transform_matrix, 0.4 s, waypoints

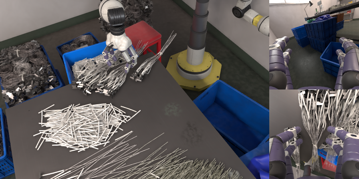R 877 -446 877, 10 -3 -99, -31 -95 0, 108, tips 29 -66 234, 29 67 234, -29 66 235, -29 -67 234. L 465 717 619, 100 3 -7, 2 -97 -23, 202, tips 29 117 235, 29 -117 234, -29 -117 234, -29 117 234. Camera 1919 19 1966, -60 -23 -77, -25 96 -9
right matrix: 0.947 -0.307 0.099 0.877 -0.305 -0.952 -0.034 -0.446 0.104 0.002 -0.995 0.877; gripper: 0.108; thumb: 0.029 -0.066 0.234; index: 0.029 0.067 0.234; middle: -0.029 0.066 0.235; ring: -0.029 -0.067 0.234
left matrix: 0.076 0.016 0.997 0.465 -0.231 -0.972 0.034 0.717 0.970 -0.233 -0.070 0.619; gripper: 0.202; thumb: 0.029 0.117 0.235; index: 0.029 -0.117 0.234; middle: -0.029 -0.117 0.234; ring: -0.029 0.117 0.234

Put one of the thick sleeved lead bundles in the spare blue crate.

right matrix: 0.952 -0.306 0.003 0.881 -0.306 -0.952 0.005 -0.452 0.001 -0.006 -1.000 0.814; thumb: 0.029 -0.067 0.234; index: 0.029 0.067 0.235; ring: -0.029 -0.067 0.235
left matrix: 0.076 0.016 0.997 0.465 -0.231 -0.972 0.033 0.717 0.970 -0.233 -0.070 0.619
